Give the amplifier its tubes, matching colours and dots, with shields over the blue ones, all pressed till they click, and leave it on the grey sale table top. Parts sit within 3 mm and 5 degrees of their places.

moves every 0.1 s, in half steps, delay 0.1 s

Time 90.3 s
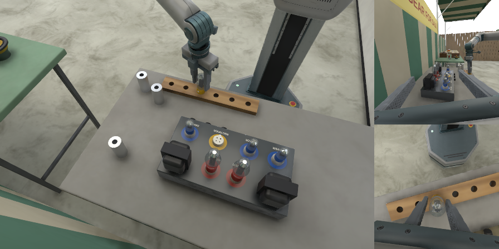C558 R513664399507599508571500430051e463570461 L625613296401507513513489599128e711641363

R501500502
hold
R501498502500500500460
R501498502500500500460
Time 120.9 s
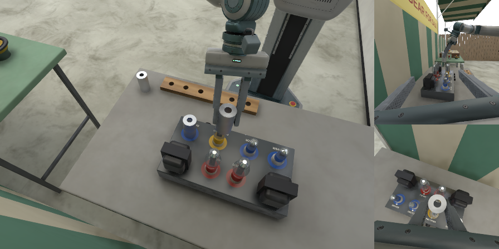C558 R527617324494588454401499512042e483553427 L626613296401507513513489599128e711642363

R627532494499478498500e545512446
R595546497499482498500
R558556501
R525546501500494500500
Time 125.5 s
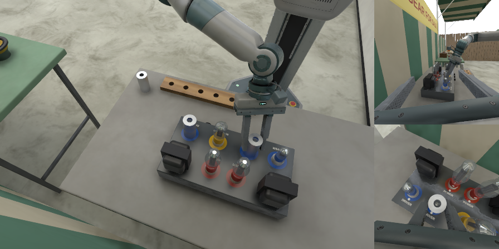C558 R549651322501588453400500498042e491573414 L626613296401507513513489599128e711642363

R499496504
R499500504
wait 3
R499500504502500499515
hold
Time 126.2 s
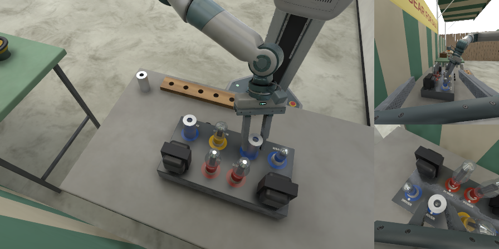C558 R549651322501588453400500498042e491573414 L626613296401507513513489599128e711642363

hold
hold
R501484502
R499462502
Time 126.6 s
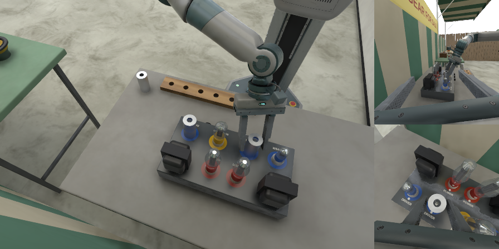C558 R549652322501589454400500498057e491573414 L625613296401507513513489599128e711642363

R499432502
R499406502e503440503
R492392510500502500500
R481390522500506500500
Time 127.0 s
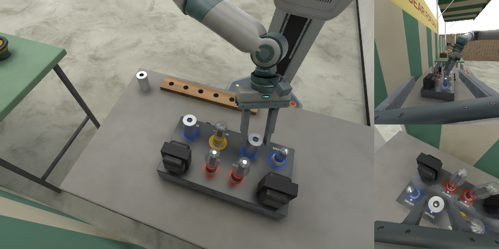C558 R549642322501589454400500498057e491567415 L625613296401507513513489599128e711642363

R458414543502514499505
R431450566502520499500
R411482584502526499500
R401500593502528499500
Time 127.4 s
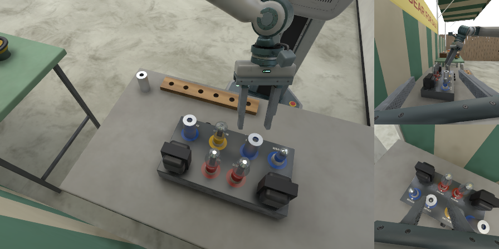C558 R543626328498589454400500505062e486556422 L626613296401507514513489599128e711642363

R402504595502528499500
R402508595502530501500e445500586
R402510595502530501500e448500589
R402512595504530499500
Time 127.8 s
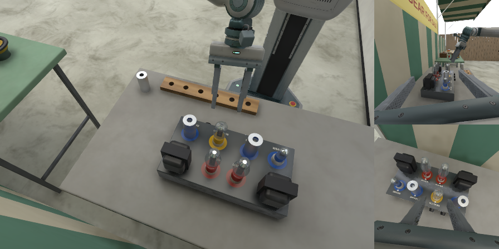C558 R525627344491589455402501522062e475556437 L625613296401507513513489599128e711642363

R404514595504528499500
R404520595504528499500
R404524595502528499500
R405526594502528499500e468518596
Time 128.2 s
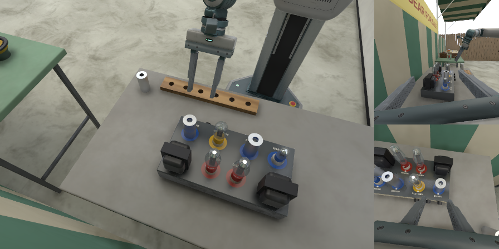C558 R508630361483590459408500539062e466558454 L626613296401507513513489599128e711642363

R405530594502528499500
R407532592502528499500
R407538592502528499500
R409542591502528499500
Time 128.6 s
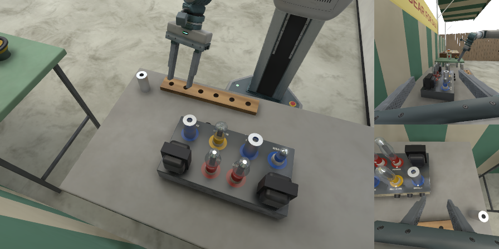C558 R491635377477590463416501554062e461562473 L625613296401507514513489599128e711642363

R409544591502528499500
R411544591502528499500e495524588
R411544591502528499500
R412542588502528499500
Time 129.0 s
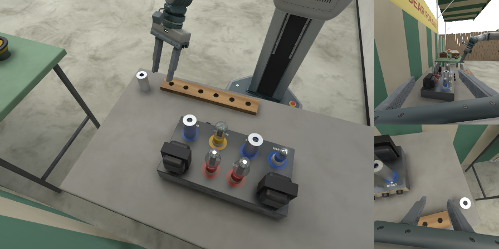C558 R474643393472591469426501568062e458568491 L625613296401507513513489599128e711642363

R421540582502524499500
R435532565502520499500
R456520545502514501500
R479508522
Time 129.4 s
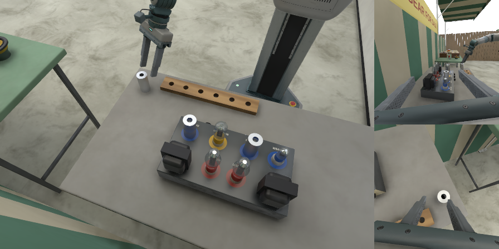C558 R460650407468591474438501578062e459572506 L625613296401507513513489599128e711642363

R494500508
hold
R501498502
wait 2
R502498501
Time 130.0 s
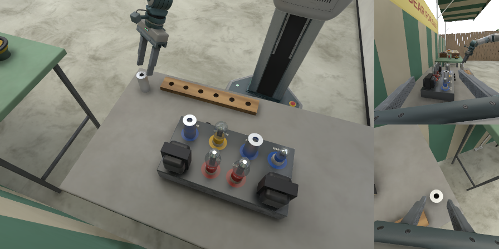C558 R457652410467591476440500580062e459573508 L625613296401507513513489599128e711642363

R504498501
hold
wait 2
R497514497
R490530492
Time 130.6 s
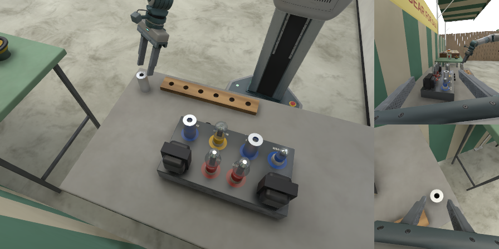C558 R457652410467591476440500580062e459573508 L625613296401507513513489599128e711642363

R484548488
R480556487498498499500
R482552488
R485542492
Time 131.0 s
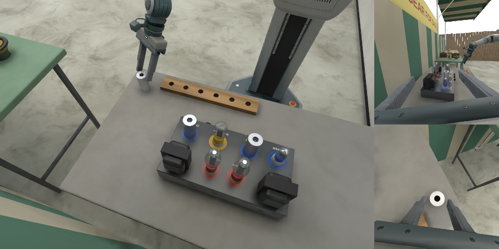C558 R455659408467591476440500580062e459575505 L625613296401507513513489599128e711642363

R490530492
R492522494e497500480
R495514497
hold
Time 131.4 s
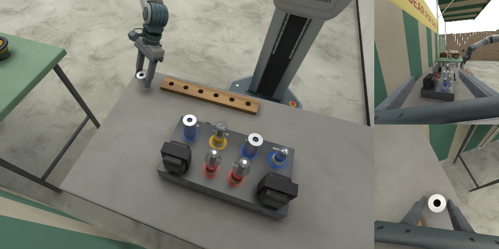C558 R452666406468591475439501580062e458577503 L625613296401507513513489599128e711642363

R501500502
hold
R502498501500500500460
R501498502500500500460
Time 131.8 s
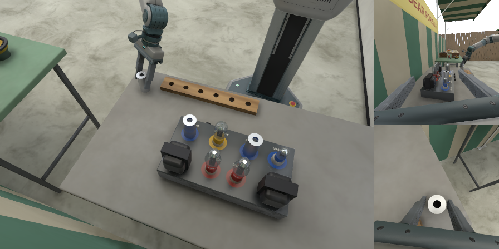C558 R452667406468591475439501580062e458576502 L625613296401507513513489599128e711642363

R501498502500500500460
hold
R502490501
R502478499
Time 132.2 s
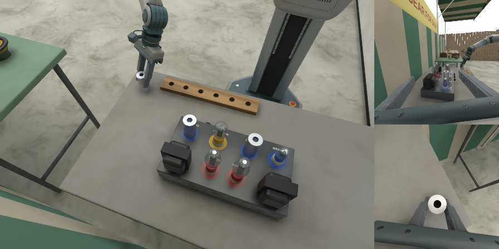C558 R452667406468591475439501580042e458576502 L625613296401507513513489599128e711642363

R502462499
R501448502
R501444502
R501448502
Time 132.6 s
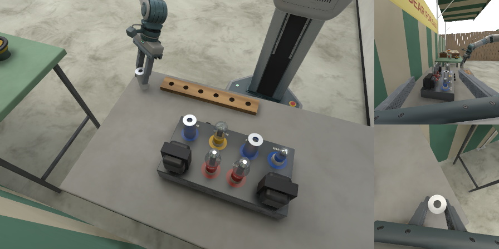C558 R452660406468591475439501580042e459575503 L625613296401507513513489599128e711642363

R502462499
R502478501
hold
R501496502
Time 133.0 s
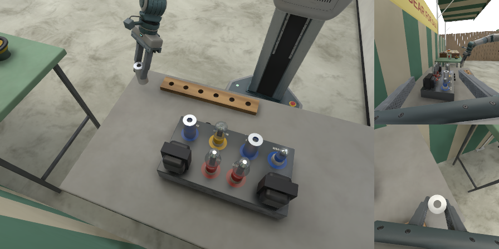C558 R452654406468591475439501580042e459573505 L625613296401507513513489599128e711642363

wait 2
R519490486500496500500
R540480471500492500500
R569468448501486502500
R586460435501482502500e496476424
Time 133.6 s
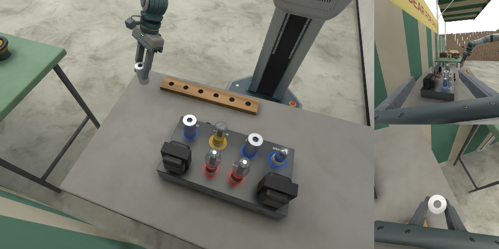C558 R455653404468591474438501578042e458573503 L625613296401507513513489599128e711642363

R598456426500478500500e500470409
R601452423499478498500e503468406
R601452423499478498500e508470400
R602452425500478500500e512470399
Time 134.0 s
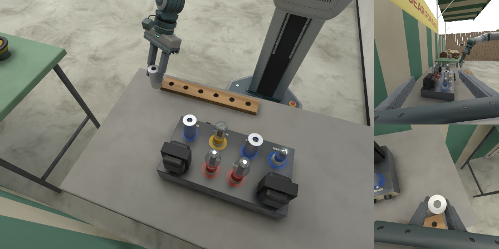C558 R471646391471591471429500570042e458568488 L625613296401507513513489599128e711642363

R601454423500476500500e517472396
R603456422500476500500e522470397
R603458422500476500500e527472395
R603460422500476500500e530472398
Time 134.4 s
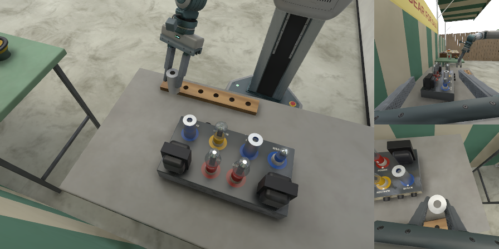C558 R489638377475591467420500560042e461563471 L625613296401507513513489599128e711641363

R603462422499476498500e537472399
R603464422498478499500e543472399
R605468422498478499500
R605472422498476501500
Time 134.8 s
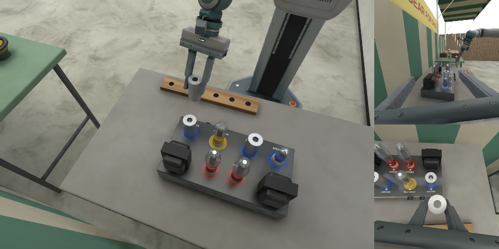C558 R507631363481591464412500547042e467557453 L625613296401507513513489599128e711642363

R605474422500476500500
R605476422500476500500
R605478422499476498500
R607480421498476499500e569490411
